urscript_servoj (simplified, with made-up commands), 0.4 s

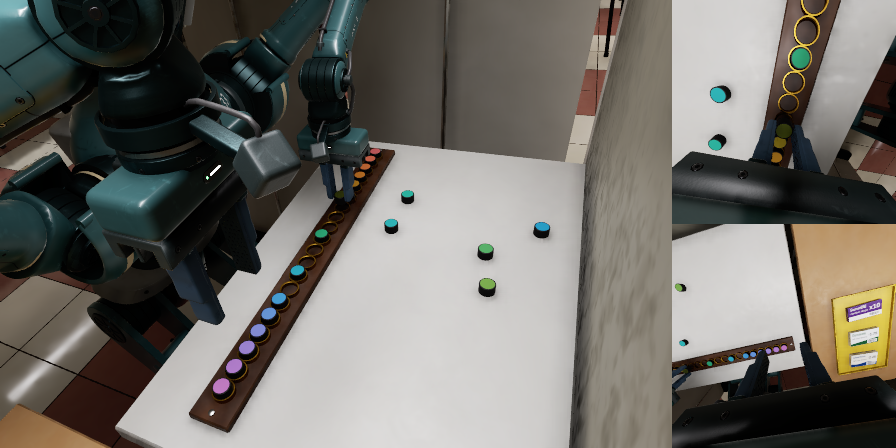R joints 154 48 -125 87 -51 109 -148, 400 -311 280, 0 0 -100, 0 -100 0, 44. L joints 137 32 -118 133 120 -66 -5, 287 104 52, 0 0 -100, -100 0 0, 22. Torso joints 248. Base. Camera 607 -492 532, -38 67 -63, 91 40 -12
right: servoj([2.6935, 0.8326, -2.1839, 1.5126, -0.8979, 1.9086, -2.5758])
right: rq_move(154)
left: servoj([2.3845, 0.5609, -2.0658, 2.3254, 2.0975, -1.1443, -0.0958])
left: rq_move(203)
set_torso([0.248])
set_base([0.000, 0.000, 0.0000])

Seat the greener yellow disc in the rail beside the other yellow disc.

left: servoj([2.3666, 0.5594, -2.0841, 2.3376, 2.0633, -1.1243, -0.0819])
left: rq_move(219)
